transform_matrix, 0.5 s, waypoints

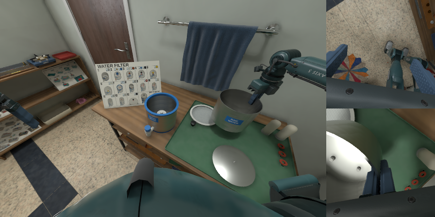R 459 -510 201, 1 -2 -100, 8 -100 2, 3. L 351 398 304, 1 0 -100, 18 -98 0, 110. Base. Head -8 45. Camera 110 -12 564, 70 -10 -70, -14 -99 0
right matrix: 0.997 0.080 0.009 0.459 0.080 -0.997 -0.016 -0.510 0.008 0.017 -1.000 0.201; gripper: 0.003
left matrix: 0.984 0.178 0.006 0.351 0.178 -0.984 0.005 0.398 0.007 -0.004 -1.000 0.304; gripper: 0.110
base: 0.000 0.000 0.000
head: -0.140 0.779

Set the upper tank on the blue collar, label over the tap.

right matrix: 0.979 0.202 0.003 0.506 0.202 -0.979 0.001 -0.335 0.003 -0.001 -1.000 0.287; gripper: 0.000
left matrix: 0.984 0.178 0.007 0.351 0.178 -0.984 0.004 0.398 0.008 -0.003 -1.000 0.304
head: -0.139 0.780
